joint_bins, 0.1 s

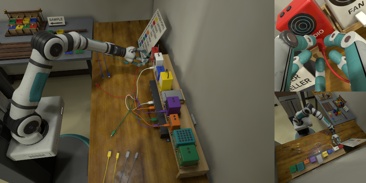R joints -48 38 92 81 -44 125, 686 434 115, 92 0 -38, -38 0 -92, 32, tips 0 -24 147, 23 -8 147, 14 19 147, -14 19 147, -22 -8 147. Torso joints 470. Base. Camera 509 -465 906, 8 62 -78, 99 -12 1

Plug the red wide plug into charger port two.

128 127 127 132 129 124 53 128 128 128 128 128 128 128 128 128 128 128 128 128 128 128 128 128 128 128
